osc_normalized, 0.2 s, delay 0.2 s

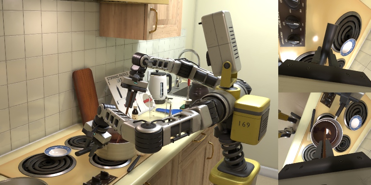R 426 177 250, 11 22 -97, 70 67 23, 9. L 466 402 93, 41 4 -91, 91 2 41, 23. Base. Camera -375 1341 673, 52 -81 -25, -83 -55 4

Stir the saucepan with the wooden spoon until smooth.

[0.000, 0.000, 0.000, 0.000, 0.000, 0.000, 1.00, 0.000, 0.000, 0.000, 0.000, 0.000, 0.000, 0.69, 0.000, 0.000, 0.000]
